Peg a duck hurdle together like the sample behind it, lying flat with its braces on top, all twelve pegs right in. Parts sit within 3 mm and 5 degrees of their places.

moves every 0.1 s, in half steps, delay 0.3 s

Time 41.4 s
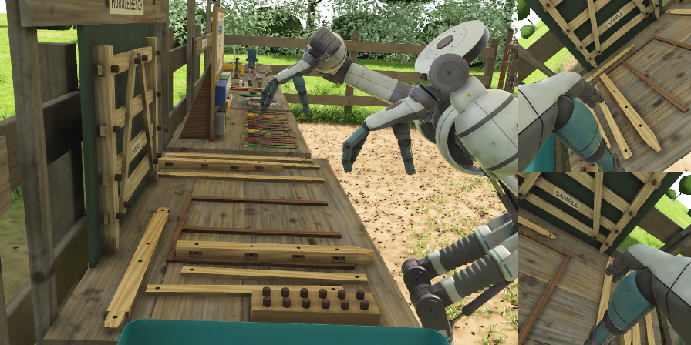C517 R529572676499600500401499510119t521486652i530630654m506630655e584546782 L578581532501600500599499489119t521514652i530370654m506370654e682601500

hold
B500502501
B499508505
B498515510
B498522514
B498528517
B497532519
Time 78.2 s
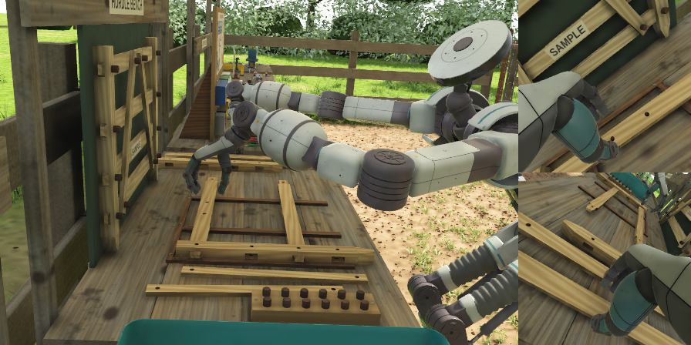C517 R488635779500600500503500400054t522520653i530595655m505595655e582583762 L475623601498600500599501484048t522476654i530408655m506408655e583585516

L544494401501540498500t500497500i500502500m500502500
L546494401499540498500t499501500i500499500m500501500e563502439
L545494399500538500500e563500444
L545494397502538499500i500499500m500499500e559500451
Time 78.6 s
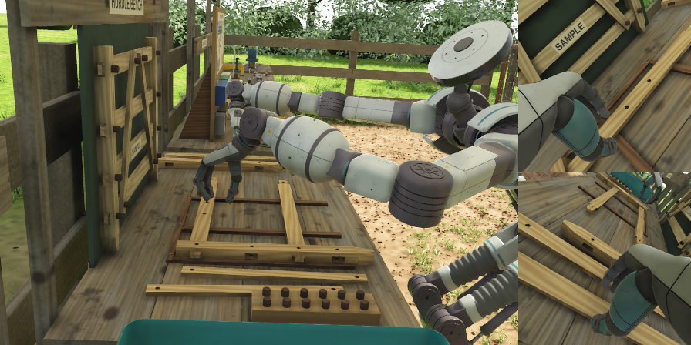C517 R488634779500600500503500400054t522520653i530595655m505595655e582583762 L484622580499600500590501456042t522473653i530411654m506411655e597587499

L543496398501538498500t500501500
L543494400499540498500
L544496401499540496500
L546494401499538496500
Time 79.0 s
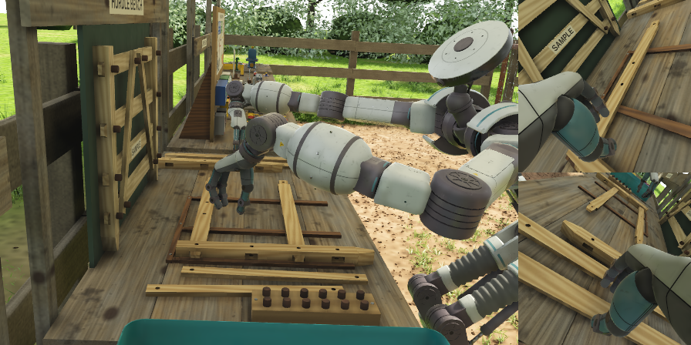C517 R488634779500600500503500400054t522520653i530595655m505595655e582583762 L494620559498600500574501433042t521473653i530410654m506411654e610587488

L545494399499538498500e535492477
L545494399499538498500
L545494399499538498500
L544494401499540496500
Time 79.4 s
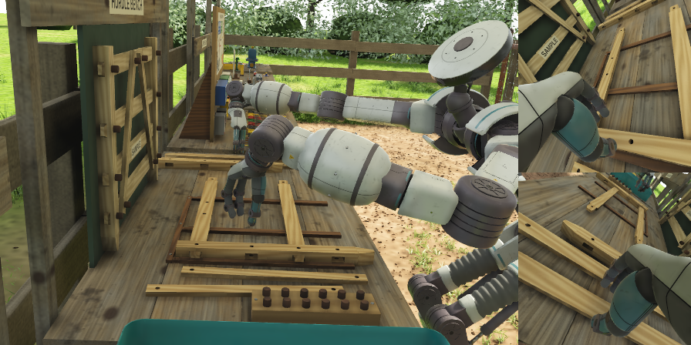C517 R488634779500600500503500400054t522520653i530595655m505595655e582583762 L503618538499600500552501415042t521473653i530410654m506411654e619587482

L543496400499540496500
L544496401499538496500e503488497
L542496404497538497500
L536494418498532499500
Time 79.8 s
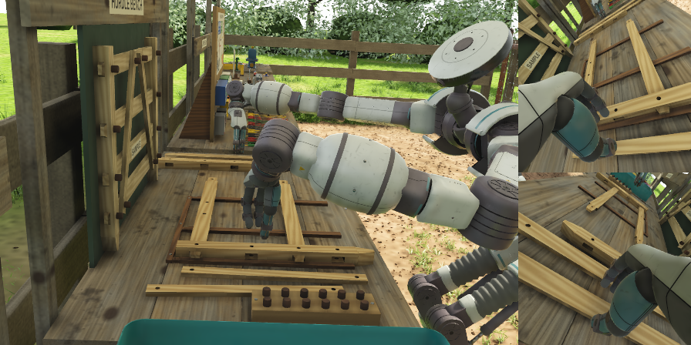C517 R488634779500600500503500400054t522520653i530595655m505595655e582583763 L512617517499600501525501403043t521473653i530410654m506411654e623587480

L527498438498524499500
L515500466
L505502488499504496500
hold
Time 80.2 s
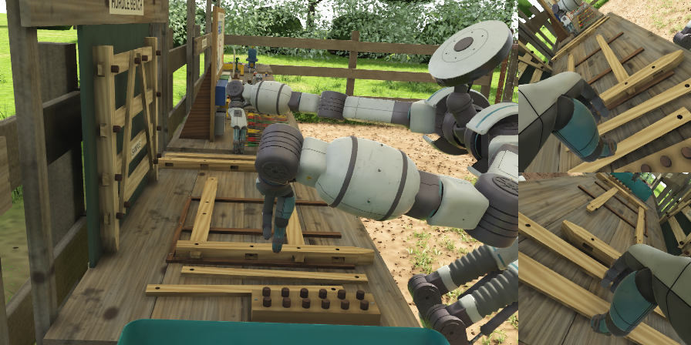C517 R488634779500600500503500400054t522520653i530595655m505595655e582583762 L519615501499600501504501400043t521473653i530410654m506411654e624585479

hold
hold
hold
R500514500
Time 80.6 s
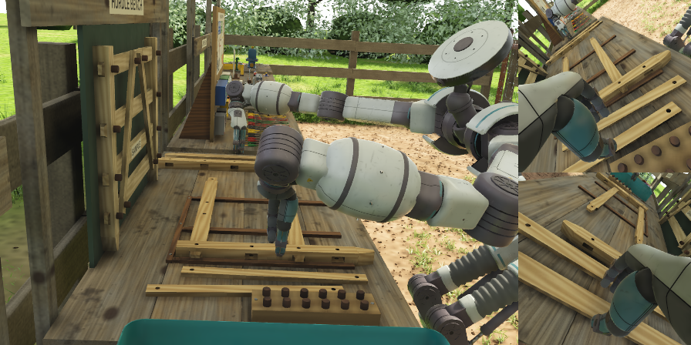C517 R488634779500600500503500400054t522520653i530595655m505595655e582583763 L521616498500600500501500400043t521473653i530410654m506411654e623585480

R500530500 L500500500
R500536500
R500530500499502502500
R500526500
R502524501498500501500
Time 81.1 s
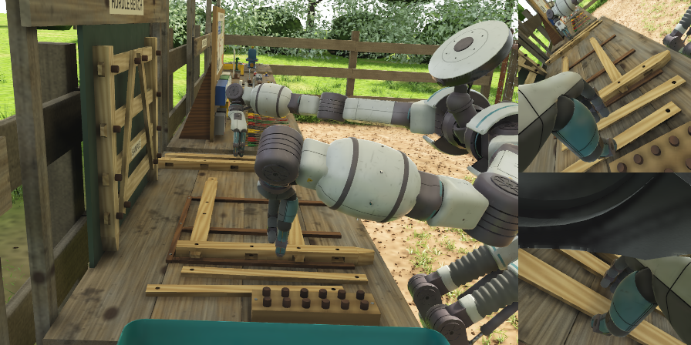C517 R488639779501600500503500400054t522520653i530595655m505595655e582585762 L521616498500600500501500400043t521473653i530410654m506411654e623585480

R499514498
hold
Rt500504500i500495500m500496500
Rt500508500i500492500m500493500
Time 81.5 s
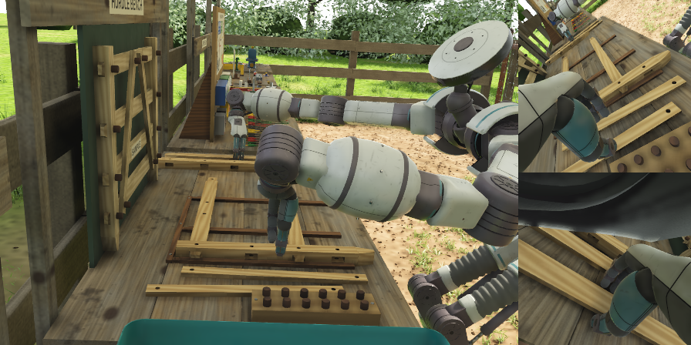C517 R488643779500600499502499400055t522520653i530595655m505595655e583588763 L521615498500600500501500400043t521473653i530410654m506411654e623585480

Rt500511500i500493500m500490500
Rt500511500i500494500m500495500
Rt500505500i500495500m500499500
Rt500506499i500495499m500497499
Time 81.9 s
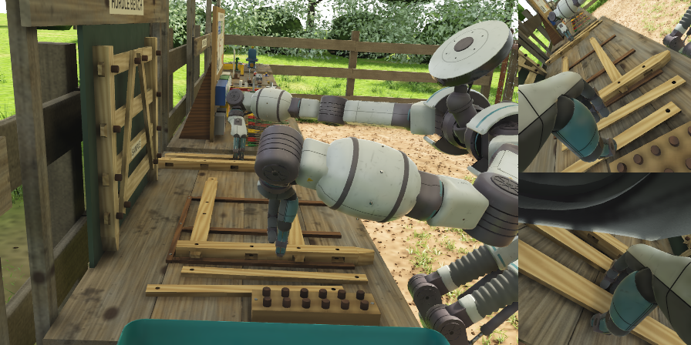C517 R488643779500600499502499400045t522524654i530589655m506589655e583588763 L521615498500600500501500400043t521473653i530410654m506411654e623585480

Rt501518496i499488497m501493498
Rt502529492i499482495m501489497
Rt502529492
Ri500482495m500489497
Rt502527493i500483495m500490497
